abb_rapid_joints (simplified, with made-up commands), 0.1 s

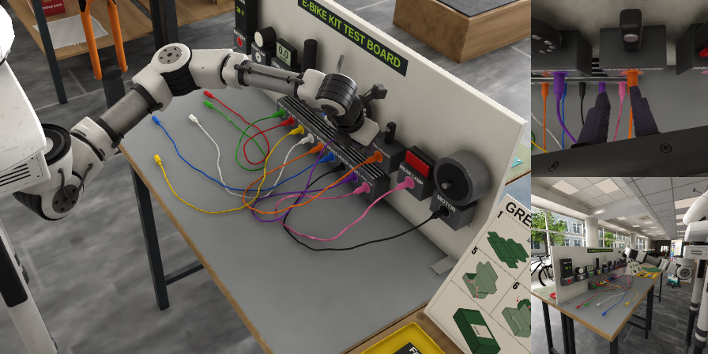R joints -20 108 88 82 -78 -86 -74, 880 -194 201, 50 10 -86, 20 -98 1, 25. Torso joints 603. Base. Camera 141 -952 1036, 40 63 -67, 84 -54 0
MoveAbsJ [-20.3,107.9,88.1,81.6,-78.2,-85.6,-74.3], v10, fine, tool0;
g_MoveTo 24.5;
Set_torso [603.1];
Set_base [0.0,0.0,0.0];

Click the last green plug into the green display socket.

MoveAbsJ [-25.1,109.9,88.0,84.9,-79.8,-88.9,-80.8], v300, fine, tool0;
Set_base [0.1,0.0,0.0];
